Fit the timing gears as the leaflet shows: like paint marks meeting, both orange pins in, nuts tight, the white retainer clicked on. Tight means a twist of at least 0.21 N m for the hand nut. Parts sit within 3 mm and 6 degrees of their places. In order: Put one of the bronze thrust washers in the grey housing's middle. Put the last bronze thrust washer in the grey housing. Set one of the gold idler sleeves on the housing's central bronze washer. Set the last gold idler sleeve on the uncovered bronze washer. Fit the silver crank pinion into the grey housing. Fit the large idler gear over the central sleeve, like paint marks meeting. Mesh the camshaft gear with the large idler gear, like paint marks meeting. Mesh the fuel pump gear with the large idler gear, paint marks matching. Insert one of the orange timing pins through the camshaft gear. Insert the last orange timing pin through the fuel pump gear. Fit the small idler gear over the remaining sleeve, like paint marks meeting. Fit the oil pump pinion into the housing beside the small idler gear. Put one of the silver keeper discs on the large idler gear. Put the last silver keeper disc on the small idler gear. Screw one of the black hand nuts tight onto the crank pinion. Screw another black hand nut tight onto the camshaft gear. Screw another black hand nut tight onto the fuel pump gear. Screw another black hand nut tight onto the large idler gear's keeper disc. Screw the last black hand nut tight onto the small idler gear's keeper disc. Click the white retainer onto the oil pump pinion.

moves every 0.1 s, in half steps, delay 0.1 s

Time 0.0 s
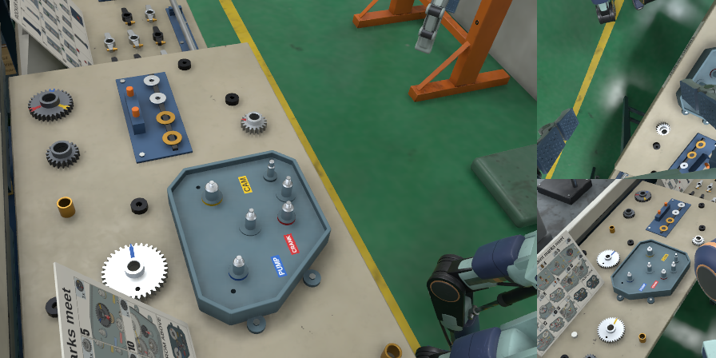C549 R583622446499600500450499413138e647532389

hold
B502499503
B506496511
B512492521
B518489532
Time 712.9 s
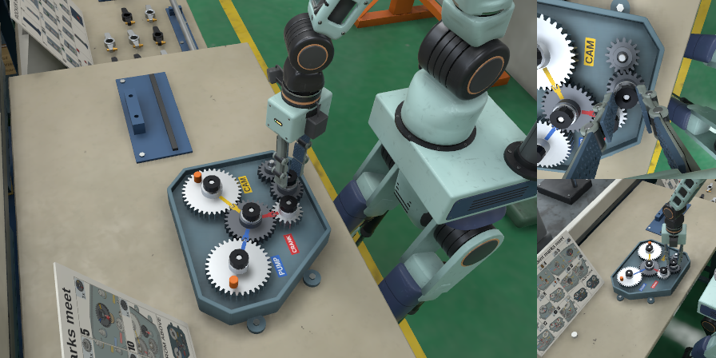C549 R524679410500600500572500570031e570535417

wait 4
R499500498500500500515
R499500498500500500509
R500500500
hold
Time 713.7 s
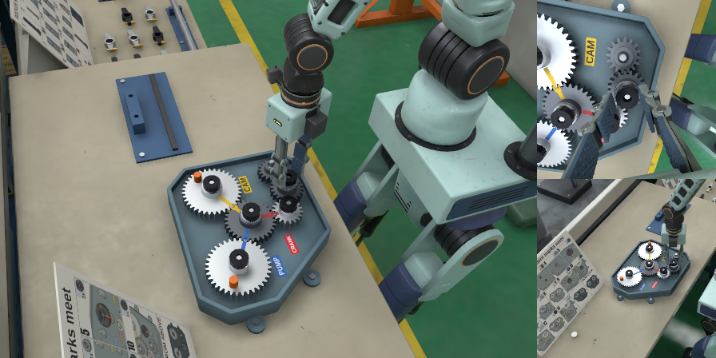C549 R523679410500600500572500570041e570535417

hold
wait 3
R500500500500500500478
hold
hold
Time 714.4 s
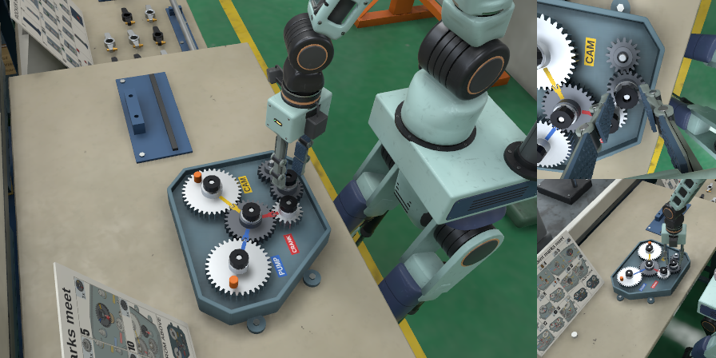C549 R524679410500600500572500570038e570535417

hold
hold
hold
hold
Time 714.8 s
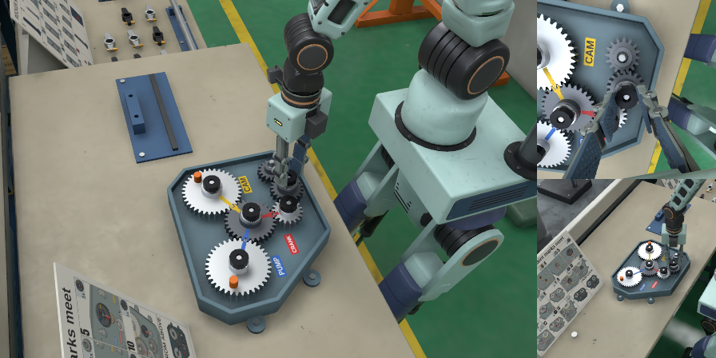C549 R524679410500600500572500570031e570535417

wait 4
R499500498501500502515
R499500498501500502509
R500500500500500500500
hold
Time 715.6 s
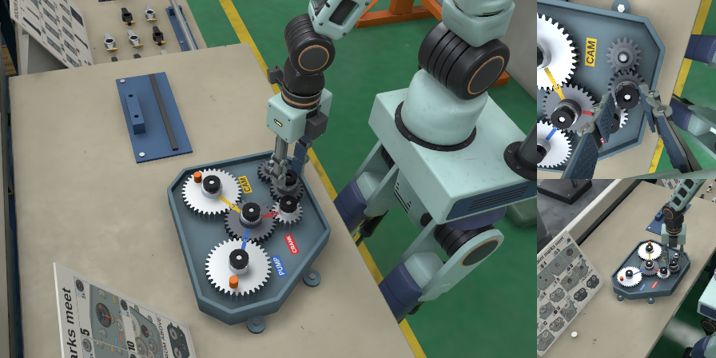C549 R523679410499600500572500570044e570535417

hold
hold
hold
hold
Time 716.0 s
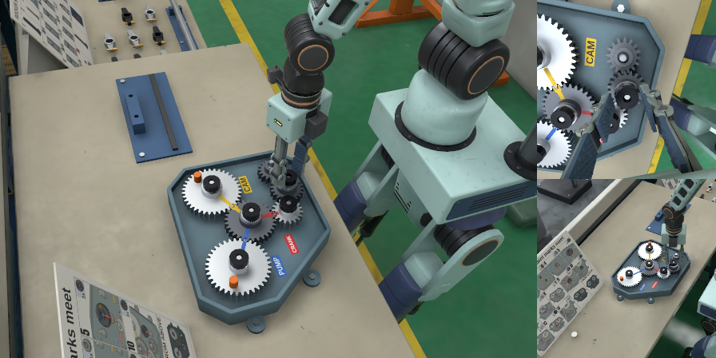C549 R523679410499600500572500570040e570535417

hold
hold
R500500500500500500478
hold
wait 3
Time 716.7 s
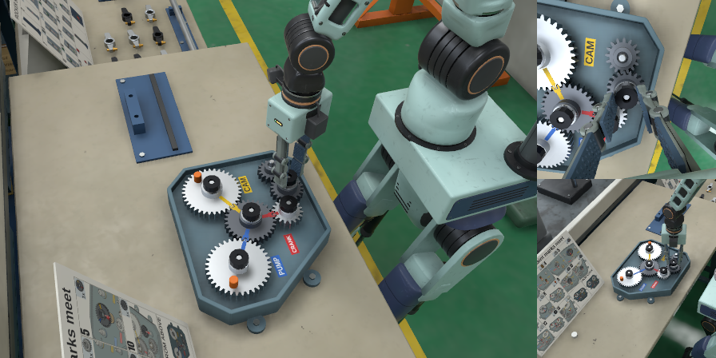C549 R524679410499600500572500570032e570535417

hold
hold
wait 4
R499500498500500500515
R499500498500500500509
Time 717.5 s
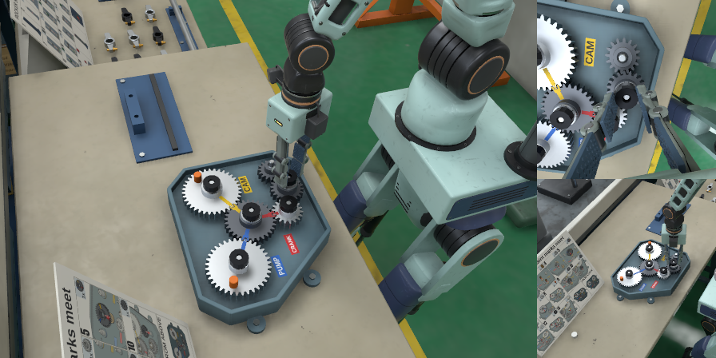C549 R524679410499600500572500570031e570535417

hold
hold
hold
hold
hold
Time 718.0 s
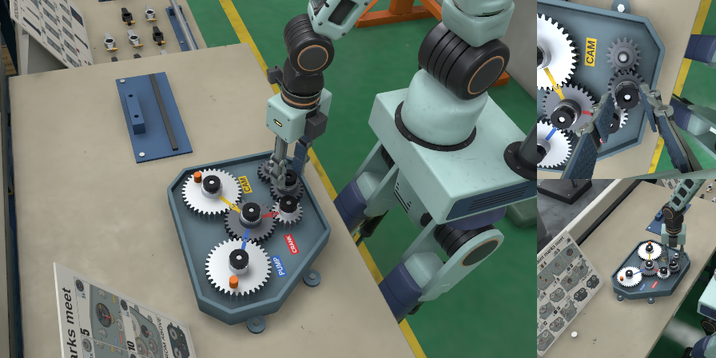C549 R523679410499600500572500570040e570535417

hold
R501500502500500500478
hold
R500500500
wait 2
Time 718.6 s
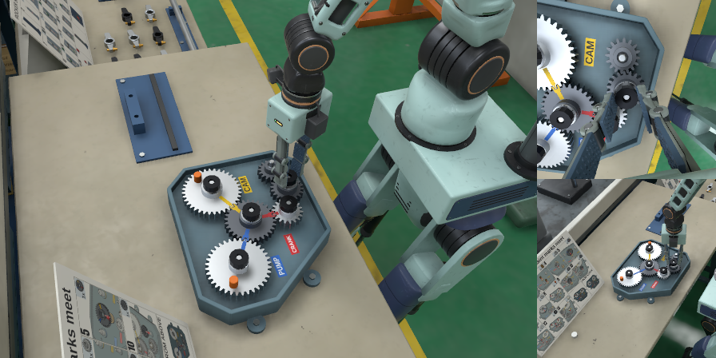C549 R524679410499600500572500570032e570535417

hold
hold
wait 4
R499500498500500500514
R499500498500500500509
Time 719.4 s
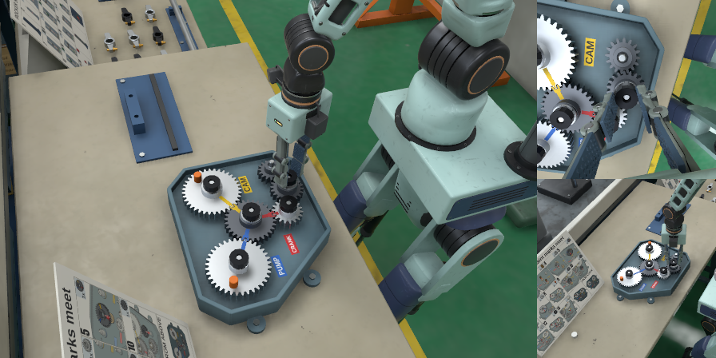C549 R524679410499600500572500570031e570535417

hold
hold
hold
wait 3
R501500502500500500478
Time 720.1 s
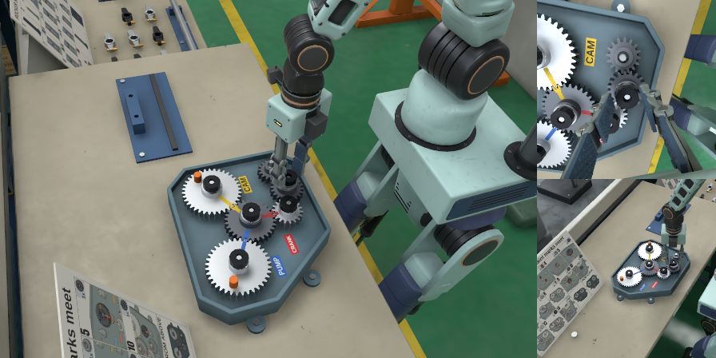C549 R523679410499600500572500570040e570535417

hold
R500500500
hold
hold
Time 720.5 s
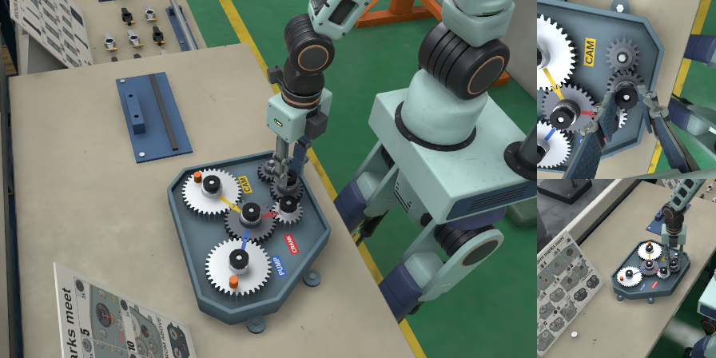C549 R524679410500600500572500570032e570535417

hold
hold
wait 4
R499500498500500500515
R499500498500500500509
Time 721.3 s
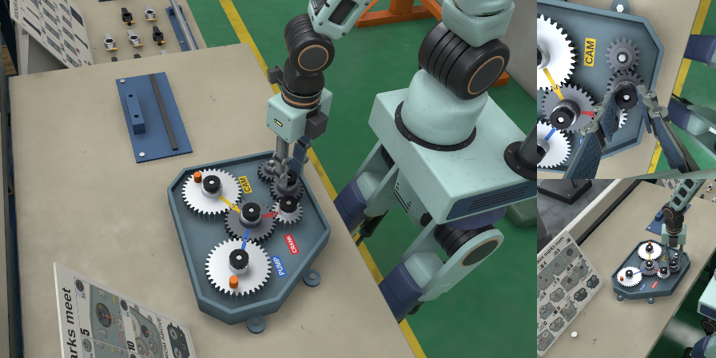C549 R524679410500600500572500570031e570535417

R500500500
hold
hold
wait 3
R500500500500500500478
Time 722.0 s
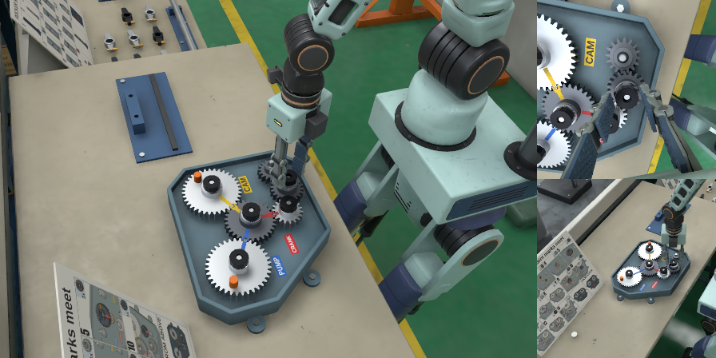C549 R524679410500600500572500570040e570535417

hold
hold
hold
hold
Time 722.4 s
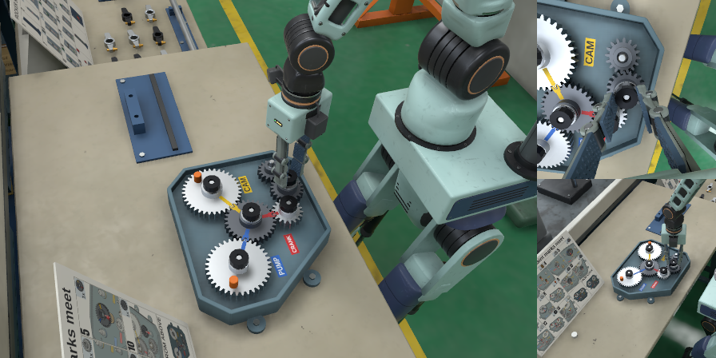C549 R524679410500600500572500570032e570535417

hold
hold
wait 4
R500500500500500500515
R500500500500500500509
